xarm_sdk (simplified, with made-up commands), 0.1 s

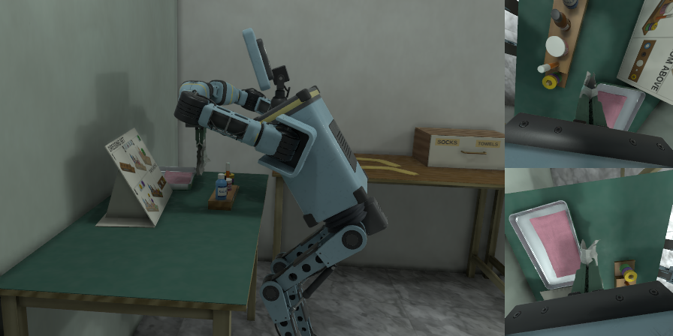R 519 -156 987, 0 0 -100, -96 -28 0, 2. L 459 42 986, -1 0 -100, 96 28 -1, 3. Base. Camera -193 1795 1316, 23 -95 -22, -97 -24 3
right.set_servo_cartesian([518.5, -155.8, 986.8, 179.9, -0.1, -73.7])
right.set_gripper_position(19)
left.set_servo_cartesian([459.4, 42.0, 986.4, -179.5, -0.3, 106.0])
left.set_gripper_position(22)
base.move(0.0, 0.0, 0.0)

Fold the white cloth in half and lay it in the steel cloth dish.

right.set_gripper_position(41)
left.set_servo_cartesian([459.4, 42.1, 986.4, -179.5, -0.3, 105.9])
left.set_gripper_position(45)
base.move(0.0, 0.1, 0.0)
